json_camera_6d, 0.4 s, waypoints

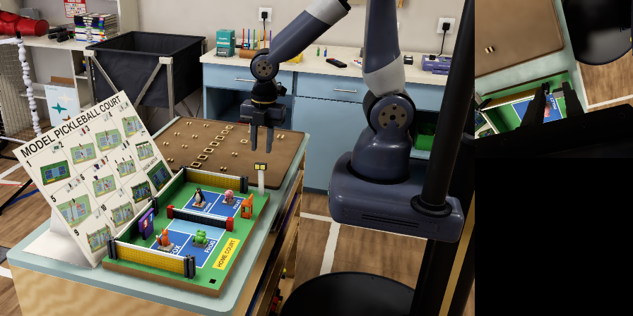R 65 -30 1200, -2 90 43, 95 16 -28, 30. Base. Camera 656, 1 -90 -44
{"arm": {"position": [0.065, -0.030, 1.200], "rotation": [0.324, -0.406, 0.854, 0.946, 0.157, -0.285], "gripper": 0.030}, "base": [0.000, 0.000, 0.000]}

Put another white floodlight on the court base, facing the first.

{"arm": {"position": [0.062, -0.101, 1.331], "rotation": [0.317, -0.415, 0.853, 0.948, 0.155, -0.277], "gripper": 0.030}, "base": [0.000, 0.000, 0.000]}
